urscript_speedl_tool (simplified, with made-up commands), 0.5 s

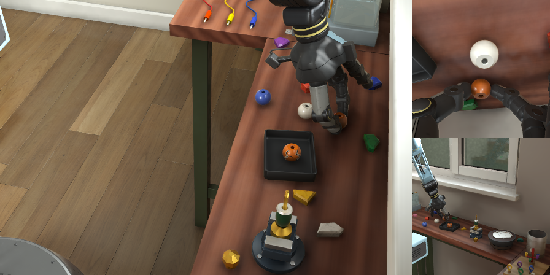R 254 663 784, 37 91 -16, 44 -2 90, 26, tips 0 -27 176, 30 108 170, 0 23 178, -30 108 170. Camera 688, 0 68 74, 100 0 0

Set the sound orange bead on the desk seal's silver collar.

speedl(in_tool([-0.028, -0.021, -0.063, 0.00, 0.00, 0.00]), a=5)
rq_move(236)
set_thumb([0.000, 0.000, 0.000])
set_index([0.000, -0.013, 0.007])
set_middle([0.000, 0.000, 0.000])
set_ring([0.000, -0.004, 0.001])
